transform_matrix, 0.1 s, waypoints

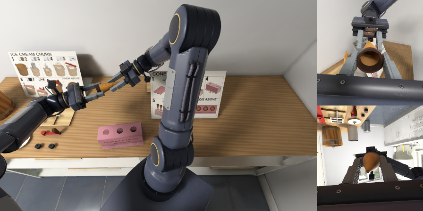R 433 -301 1131, 47 80 -38, -86 50 0, 39. L 459 -254 1131, -51 -86 0, -86 51 -2, 47. Base. Head -55 55. Camera 15 -62 1593, 33 -47 -82, -82 -57 0
right matrix: -0.189 -0.865 0.465 0.433 -0.330 0.502 0.799 -0.301 -0.925 -0.002 -0.380 1.131; gripper: 0.039
left matrix: -0.012 -0.860 -0.511 0.459 0.009 0.511 -0.860 -0.254 1.000 -0.015 0.002 1.131; gripper: 0.047
base: 0.000 0.000 0.000
head: -0.960 0.954

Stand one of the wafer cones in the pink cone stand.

right matrix: -0.192 -0.864 0.464 0.416 -0.334 0.503 0.797 -0.361 -0.923 -0.002 -0.386 1.137
left matrix: -0.161 -0.836 -0.524 0.461 -0.172 0.547 -0.820 -0.226 0.972 -0.042 -0.231 1.119; gripper: 0.046
base: 0.000 0.000 0.001
head: -0.958 0.954
